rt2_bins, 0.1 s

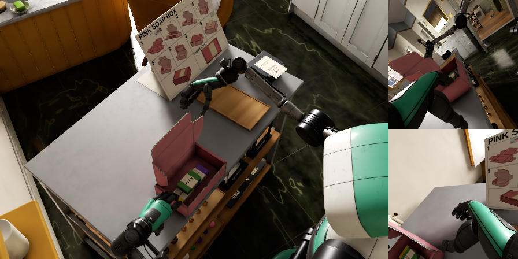R 693 -189 884, -17 82 -55, 99 13 -12, 65, tips 15 6 124, 21 87 126, 4 87 125, -12 87 121, -27 90 109. L 529 154 808, 9 -34 -94, -2 94 -34, 96, tips 15 13 123, 21 -101 126, 4 -106 125, -13 -107 121, -28 -104 102. Base. Camera 173 475 1904, 36 -47 -81, -80 -60 -1

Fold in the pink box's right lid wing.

0 130 128 128 129 126 128 80 128 128 128 128 128 128 128 128 128 128 128 128 128 128 128 128 128 127 128 128 128 0 128 128 128 128 128 128 128 128 128 128 128 128 128 128 128 128 128 128
